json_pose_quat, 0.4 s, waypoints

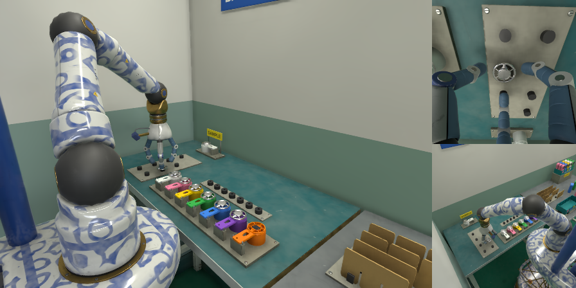R 379 349 44, 0 0 -100, 49 87 0, 61, tips 0 -39 147, 34 19 147, -34 19 147. Base. Camera -41 -468 416, 61 73 -32, 77 -64 -1
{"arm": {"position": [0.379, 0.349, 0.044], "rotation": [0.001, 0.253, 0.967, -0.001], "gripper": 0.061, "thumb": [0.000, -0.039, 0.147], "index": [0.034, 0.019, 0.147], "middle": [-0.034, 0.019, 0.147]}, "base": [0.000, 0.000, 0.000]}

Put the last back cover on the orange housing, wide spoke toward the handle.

{"arm": {"position": [0.381, 0.349, 0.024], "rotation": [-0.004, 0.258, 0.966, 0.002], "gripper": 0.044, "thumb": [0.000, -0.030, 0.147], "index": [0.025, 0.014, 0.147], "middle": [-0.025, 0.015, 0.147]}}
